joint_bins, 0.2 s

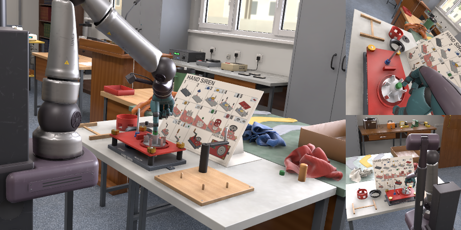R joints -32 6 -47 123 54 49 -101, 418 30 123, 0 0 -100, 63 77 0, 31, tips 15 15 124, 15 79 126, 7 44 74, -10 40 66, -21 39 60. Torso joints 590. Base. Camera -405 -1067 489, 61 75 -23, 78 -61 8

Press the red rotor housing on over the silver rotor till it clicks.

128 128 128 128 128 128 128 82 128 128 128 128 129 128 128 128 128 128 128 128 128 128 128 128 128 128 128
